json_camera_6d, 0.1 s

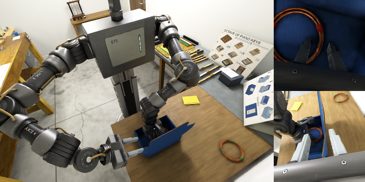R 3 228 538, 83 1 56, 43 65 -63, 41. L 112 294 800, 22 83 51, -90 38 -23, 36. Base. Camera 1632, -10 -68 -73
{"right": {"position": [0.003, 0.228, 0.538], "rotation": [0.368, -0.764, -0.530, 0.427, 0.645, -0.634], "gripper": 0.041}, "left": {"position": [0.112, 0.294, 0.800], "rotation": [0.381, 0.406, -0.831, -0.898, 0.376, -0.228], "gripper": 0.036}, "base": [0.000, 0.000, 0.000]}

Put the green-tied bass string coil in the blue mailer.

{"right": {"position": [0.003, 0.228, 0.538], "rotation": [0.368, -0.764, -0.530, 0.427, 0.645, -0.634], "gripper": 0.041}, "left": {"position": [0.111, 0.289, 0.794], "rotation": [0.380, 0.405, -0.832, -0.899, 0.375, -0.228], "gripper": 0.036}, "base": [0.000, 0.000, 0.000]}
